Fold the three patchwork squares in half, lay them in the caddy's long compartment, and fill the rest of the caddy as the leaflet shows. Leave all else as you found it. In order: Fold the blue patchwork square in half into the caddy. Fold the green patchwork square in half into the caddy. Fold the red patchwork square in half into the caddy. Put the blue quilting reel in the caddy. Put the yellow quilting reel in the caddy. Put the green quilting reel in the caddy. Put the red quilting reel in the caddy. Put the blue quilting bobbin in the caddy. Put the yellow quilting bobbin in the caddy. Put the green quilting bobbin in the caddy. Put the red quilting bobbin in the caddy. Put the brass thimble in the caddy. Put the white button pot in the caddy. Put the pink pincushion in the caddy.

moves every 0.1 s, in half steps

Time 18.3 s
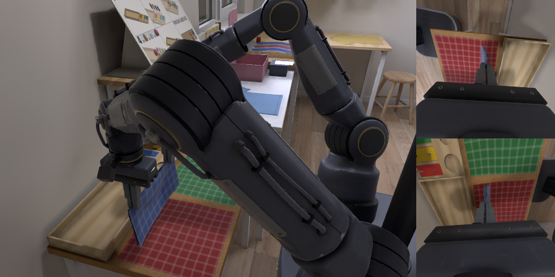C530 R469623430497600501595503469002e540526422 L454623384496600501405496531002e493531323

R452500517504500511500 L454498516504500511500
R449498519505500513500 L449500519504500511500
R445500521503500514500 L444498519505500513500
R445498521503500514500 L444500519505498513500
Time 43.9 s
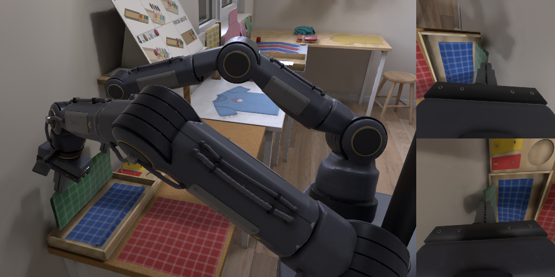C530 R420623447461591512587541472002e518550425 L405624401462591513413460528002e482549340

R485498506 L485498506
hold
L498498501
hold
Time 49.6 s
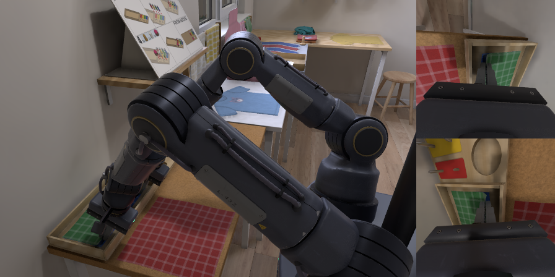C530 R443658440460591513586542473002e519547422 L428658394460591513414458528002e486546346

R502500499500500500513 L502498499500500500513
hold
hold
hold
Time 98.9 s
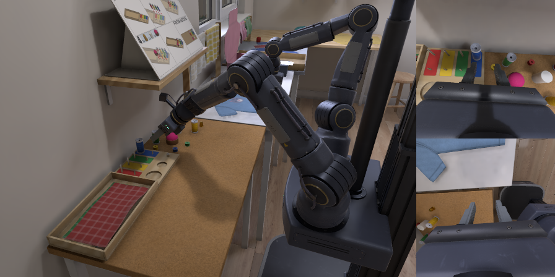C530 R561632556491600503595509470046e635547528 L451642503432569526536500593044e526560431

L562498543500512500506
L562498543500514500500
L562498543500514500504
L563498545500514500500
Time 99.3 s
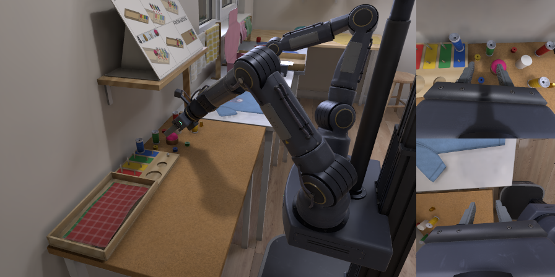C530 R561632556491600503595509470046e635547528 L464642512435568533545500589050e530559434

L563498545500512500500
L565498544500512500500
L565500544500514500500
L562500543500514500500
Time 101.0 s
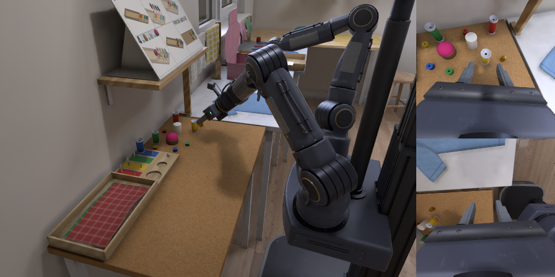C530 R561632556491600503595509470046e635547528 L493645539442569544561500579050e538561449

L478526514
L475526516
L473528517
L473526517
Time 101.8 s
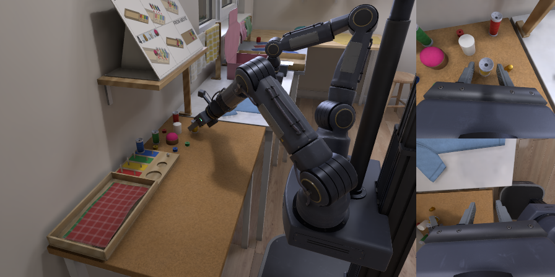C530 R561632556491600503595509470046e635547528 L484656546442569544561500579050e533571457

hold
hold
L501498497500500500496
hold
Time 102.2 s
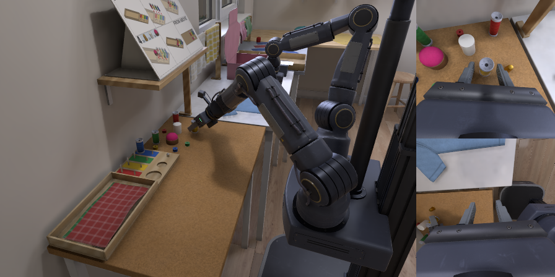C530 R561632556491600503595509470046e635547528 L484656546442568545561500579050e533571457

hold
L501498497500500500496
hold
L502498499500500500496
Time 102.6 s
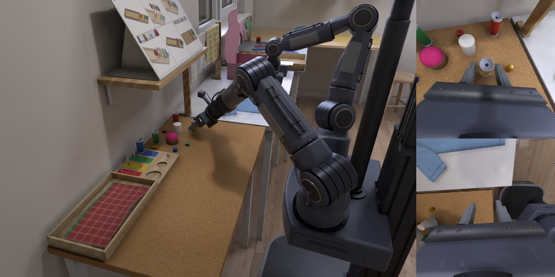C530 R561632556491600503595509470046e635547528 L484656546442568545561500579039e533571457

hold
L502498499500500500496
hold
L501498497500500500496
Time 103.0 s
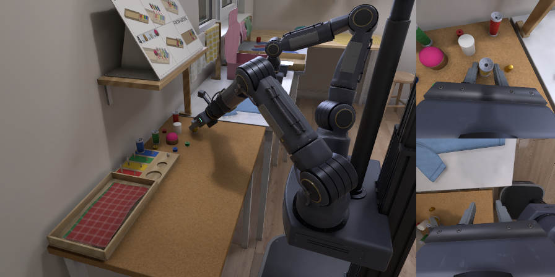C530 R561632556491600503595509470046e635547528 L484656546442568544561500579031e533571457

hold
L501498497500500500496
hold
L499498498500500500496
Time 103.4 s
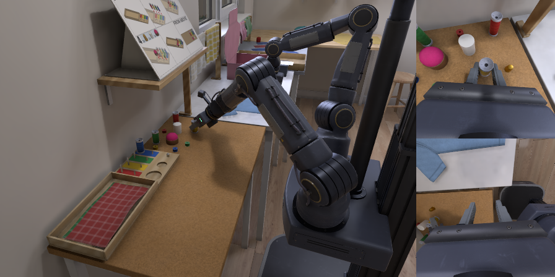C530 R561632556491600503595509470046e635547528 L484656546442568544561500579028e533571457

hold
hold
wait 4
L502488499
L501476497
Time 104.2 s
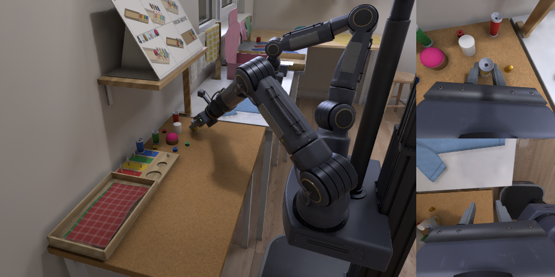C530 R561632556491600503595509470046e635547528 L484655546442568544561500579028e533571457

L501464497
L501460497
L500452496
L498452492
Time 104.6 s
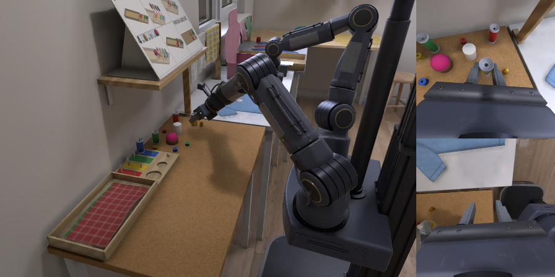C530 R561632556491600503595509470046e635547528 L483648546442568544561500579028e533568454

L489456481502498499500
L483466468500496500500
L475480454500494500500
L468490445500492500500
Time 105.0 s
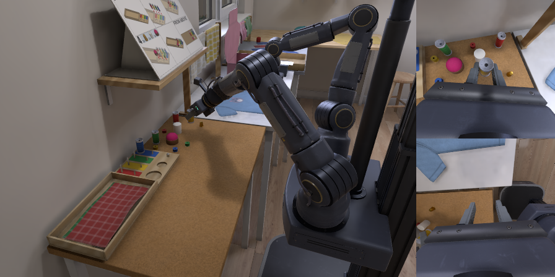C530 R561632556491600503595509470046e635547528 L479641539441569543558500581028e532564448

L463498441500492500500
L461500437500492500500
L463500436500490500500
L463498436500490500500
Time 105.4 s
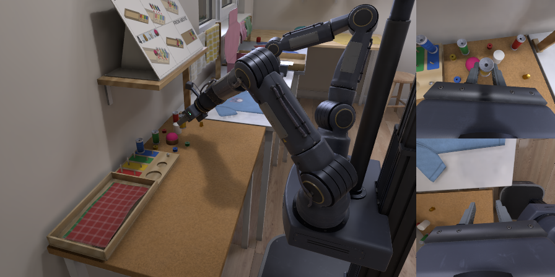C530 R561632556491600503595509470046e635547528 L471641526438569539553500585028e531561441

L463498436500492500500
L465500440500492500500
L464500438500492500500
L464498438500492500500
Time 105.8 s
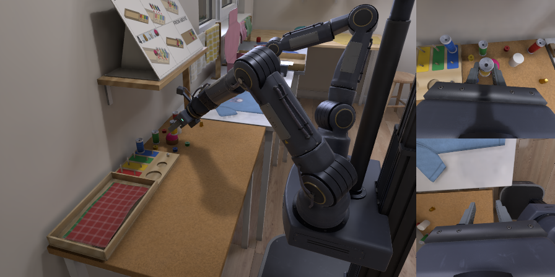C530 R561632556491600503595509470046e635547528 L464641515437569536549500587028e530559434

L464498438500492500500
L464500438500490500500
L463500436500490500500
L464500438501492502500
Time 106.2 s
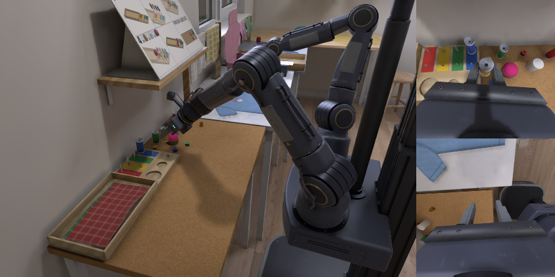C530 R561632556491600503595509470046e635547528 L456641501434569531542500591028e529557428

L465498440501492502500
L465500440500492500500
L464498438500492500500
L463500436500492500500
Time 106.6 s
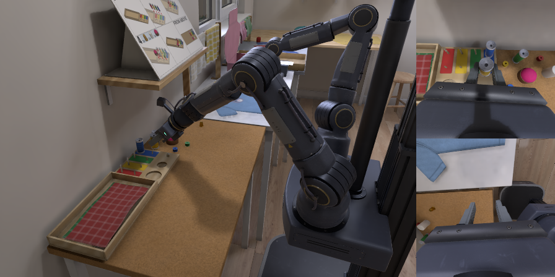C530 R561632556491600503595509470046e635547528 L448642488432568528537500593028e528557422

L464498438500492500500
L463500441500492500500
L460500449500492500500
L456500458500492500500
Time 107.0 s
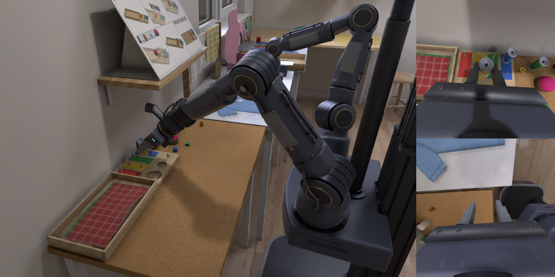C530 R561632556491600503595509470046e635547528 L441642478431568524533500595028e526557417

L454500479
L454500495
L458500507
L462498509
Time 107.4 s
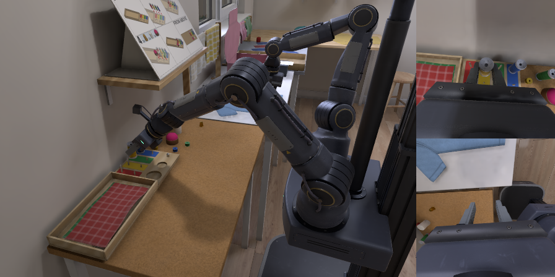C530 R561632556491600503595509470046e635547528 L430642476431569523531500595028e521561417

L469498510
L474498507
L487498505
L496498500
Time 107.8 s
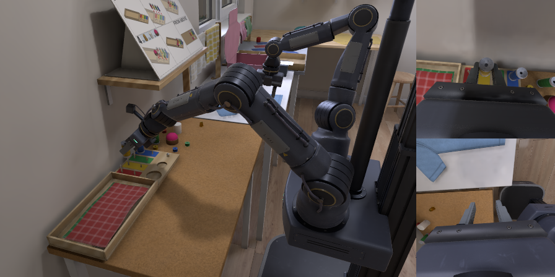C530 R561632556491600503595509470046e635547528 L426642478431569523531500595028e517565417

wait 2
L502500499
L502504499
L500508500
L500510500
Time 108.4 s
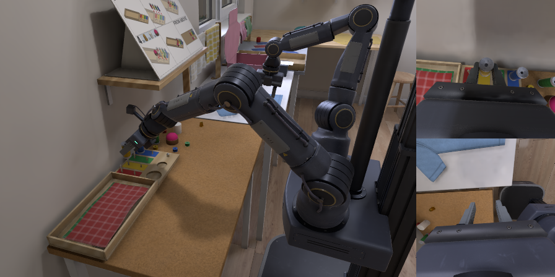C530 R561632556491600503595509470046e635547528 L426643478431569523531500595028e517565418

L502510499
L502510499
L502510499498500501500
L502510499
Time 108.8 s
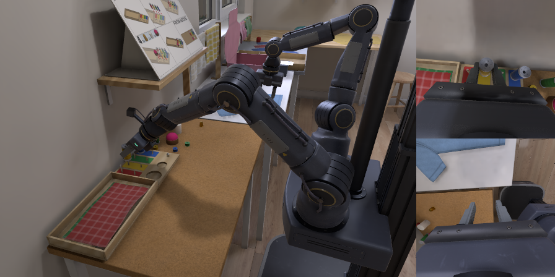C530 R561632556491600503595509470046e635547528 L426646478431568522531500595028e516566419

L502510499
L502512499
L502512499
L502510499
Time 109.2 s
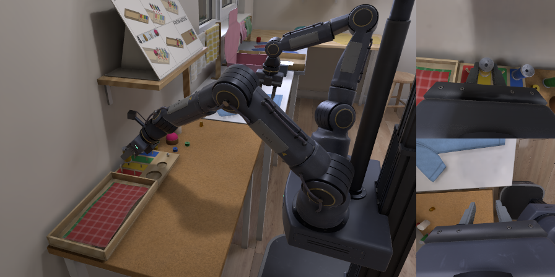C530 R561632556491600503595509470046e635547528 L426648478431568522531501595028e516566421

L502510499
L501512497
L501510497
L502510499
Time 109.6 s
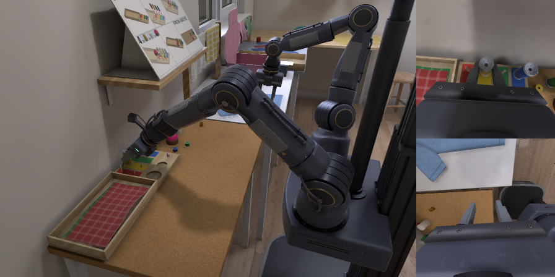C530 R561632556491600503595509470046e635547528 L426651478431568522531501595028e516567422

L502510499
hold
hold
L502500499
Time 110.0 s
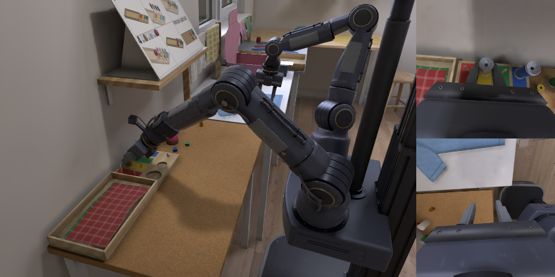C530 R561632556491600503595509470046e635547528 L426652478430568522531500595028e515567423

hold
hold
L502500499500500500510
L502500499500500500508
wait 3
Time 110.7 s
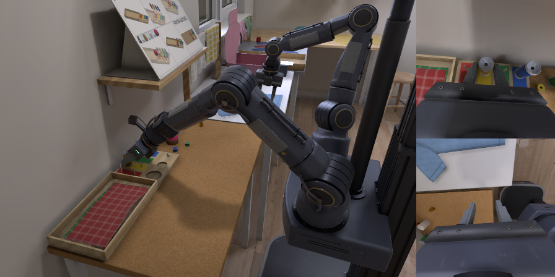C530 R561632556491600503595509470046e635547528 L426653478431568522531501595036e515567423

hold
L511488494
L520478491
L534466488
L542460489500500500503
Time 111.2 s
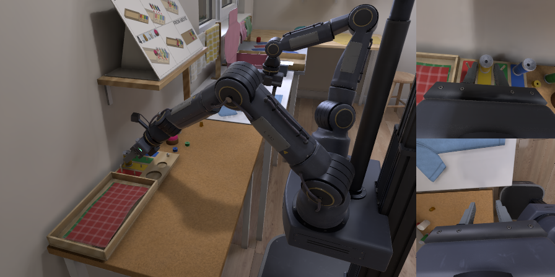C530 R561632556491600503595509470046e635547528 L429649477430568522531501595036e519564421

L545462498500504500500
L543470515500510500505
L541484537500516500500
L539492554502524499507
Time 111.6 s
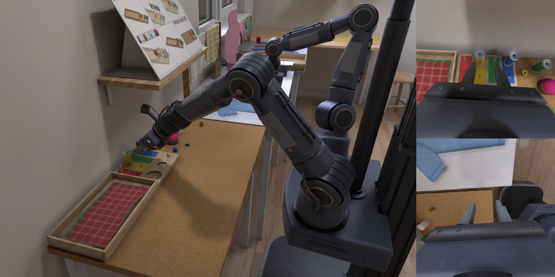C530 R561632556491600503595509470046e635547528 L438643480432568526537501593041e524559418

L536498565502528499500
L531502565500528500500
L534504570500528500500
L535502568501528502500
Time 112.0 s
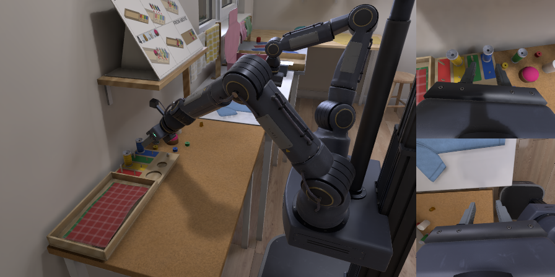C530 R561632556491600503595509470046e635547528 L445643494439568540555500584044e522560419

L534502566503526501500
L533502569502526499503
L525506566500520500500
L517508559500512500500
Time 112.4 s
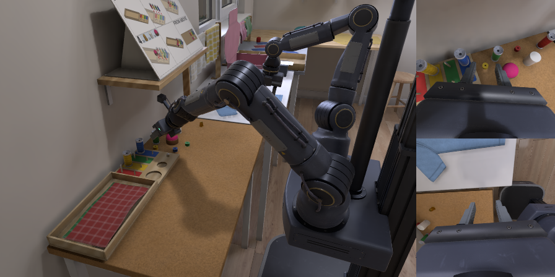C530 R561632556491600503595509470046e635547528 L451644508446568550568500573044e518564421

L509508550
L504506537
L501502518
hold
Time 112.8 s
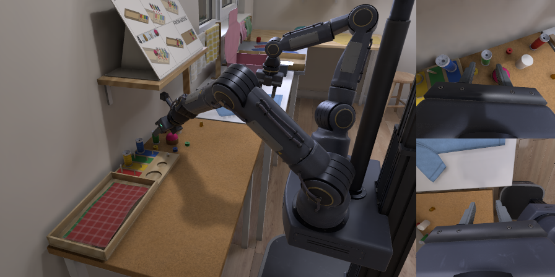C530 R561632556491600503595509470046e635547528 L452646516448568551570500572047e516568426

L501500497
hold
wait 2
L496506505
L488514511500498500500
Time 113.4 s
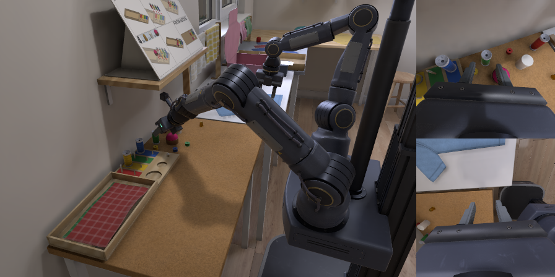C530 R561632556491600503595509470046e635547528 L452646517448568551570500572047e516568427

L484522516500496500500
L482524517501494502500
L481526520501494502500
L481526520500496500500
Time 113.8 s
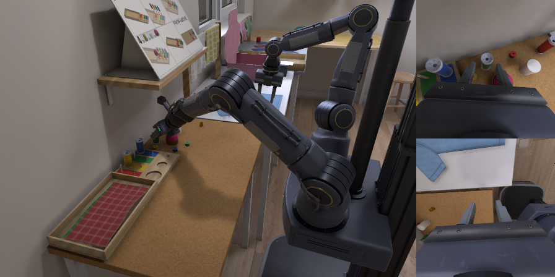C530 R561632556491600503595509470046e635547528 L448652521446568549567500574047e514573433

L482522517500496500500
L484520513500496500500
L493510508
hold
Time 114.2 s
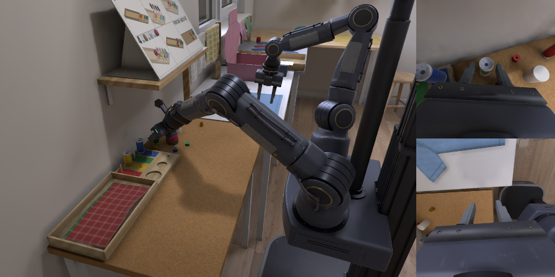C530 R561632556491600503595509470046e635547528 L445656524445568548565500576047e512577437

hold
hold
L501498497500500500496
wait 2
L502498499
hold
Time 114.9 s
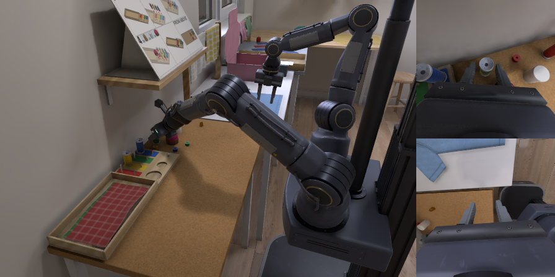C530 R561632556491600503595509470046e635547528 L445656524445568548565500576043e512577437

L502498499501500502496
hold
L501498497500500500496
hold
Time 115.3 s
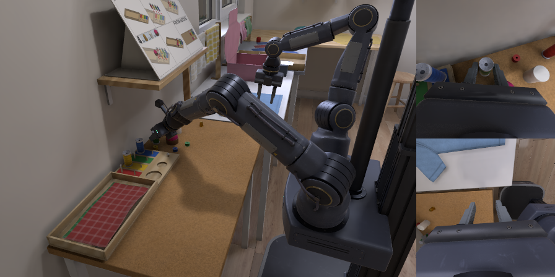C530 R561632556491600503595509470046e635547528 L445656524444568548565500576035e513577437

L501498497500500500496
L502500499
L502498499500500500496
hold
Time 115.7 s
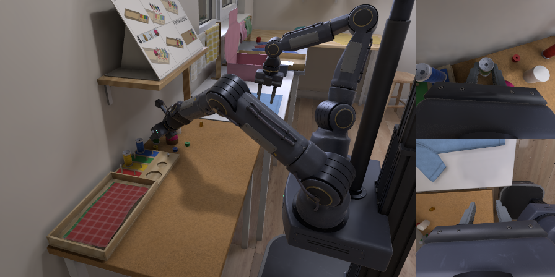C530 R561632556491600503595509470046e635547528 L445656524444568548565500576028e513577437

L501498497500500500496
hold
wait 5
L503488496
L504476495
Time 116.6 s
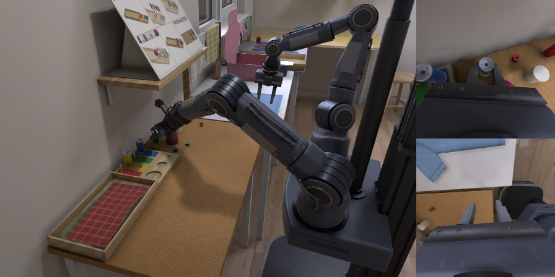C530 R561632556491600503595509470046e635547528 L445655524444568548565500576028e513577437

L506464494
L510458492
L508452486
L510452481502498499500
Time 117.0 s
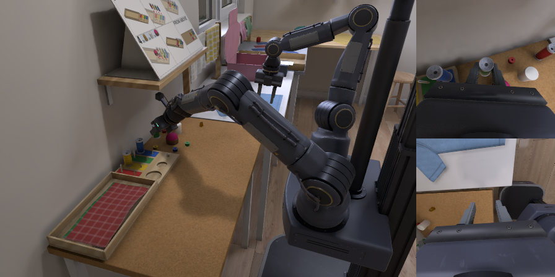C530 R561632556491600503595509470046e635547528 L446647522444568548565500576028e514573433

L510458467500492500500
L510472456500486500500
L509484445500482500500
L507494437500480500500
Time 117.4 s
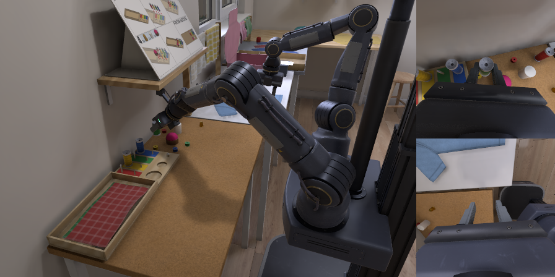C530 R561632556491600503595509470046e635547528 L448641514441568543559500581028e519566429

L506498435500478500500
L505498434500478500500e524474485
L503498435500480500500
L498498433500480500500
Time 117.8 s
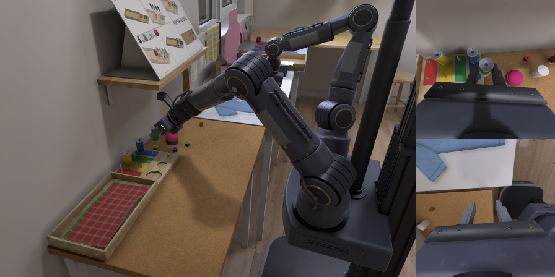C530 R561632556491600503595509470046e635547528 L448641501435568534546500589028e524560426

L490500435500480500500
L483500439500482500500
L473502446500484500500
L468502458499486498500
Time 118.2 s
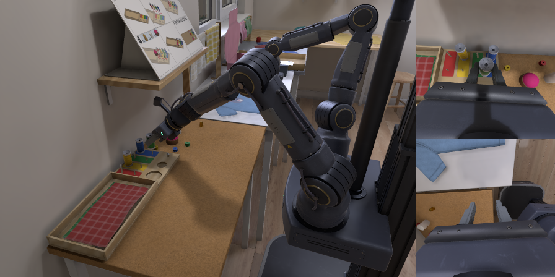C530 R561632556491600503595509470046e635547528 L446641490431568526535500594028e526558423

L459502479
L453500498500496500500
L452500508
L457500512
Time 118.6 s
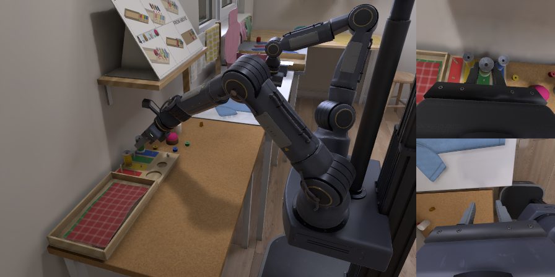C530 R561632556491600503595509470046e635547528 L436642487431569522530500595028e521562423

L465498510
L473498505
L488498502
L496498500
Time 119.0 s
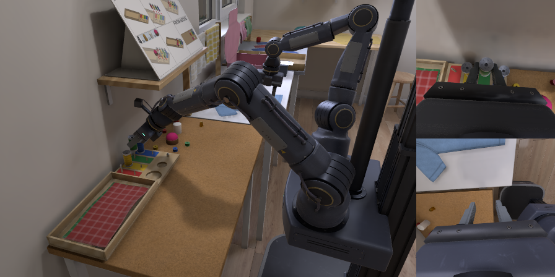C530 R561632556491600503595509470046e635547528 L430642488431568522530500595028e518565424

hold
hold
hold
L502502499498502501500
L501508502
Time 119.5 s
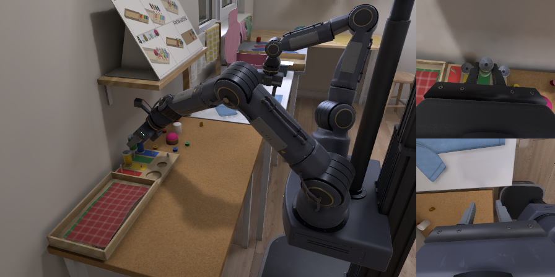C530 R561632556491600503595509470046e635547528 L429642489430568522531500595028e518566425

L501510502
L500510500
L501510497
L501512497
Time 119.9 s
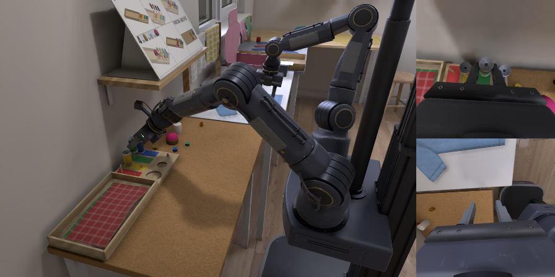C530 R561632556491600503595509470046e635547528 L429645489430568522531501595028e517566426

L502510499
L502510499
L502510499
L501510497
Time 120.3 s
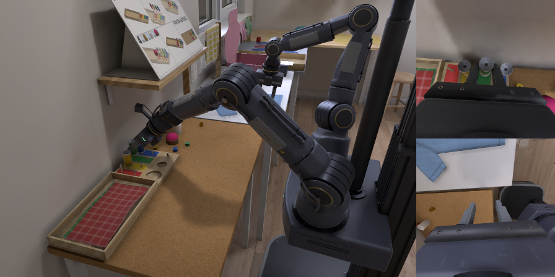C530 R561632556491600503595509470046e635547528 L429647489430568522531501595028e517567427

L502510499
L502510499
L502512499
L502512499
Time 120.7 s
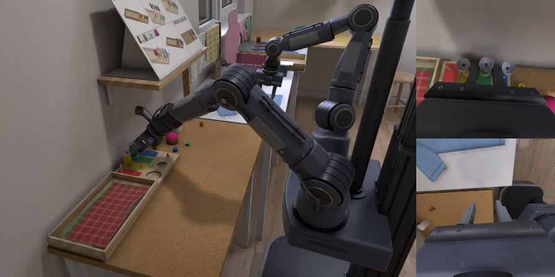C530 R561632556491600503595509470046e635547528 L429650489430568522531501595028e516568428

L502510499
L501508497
L501506497
hold
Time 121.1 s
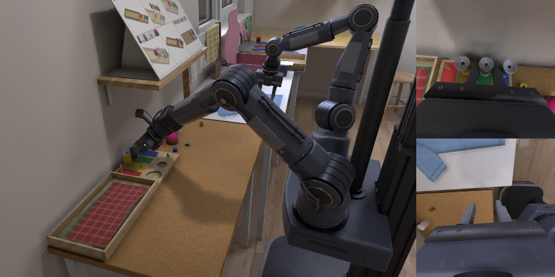C530 R561632556491600503595509470046e635547528 L429652489430568522531501595028e516569429

hold
L502500499500500500510
L502500499500500500505
hold
hold
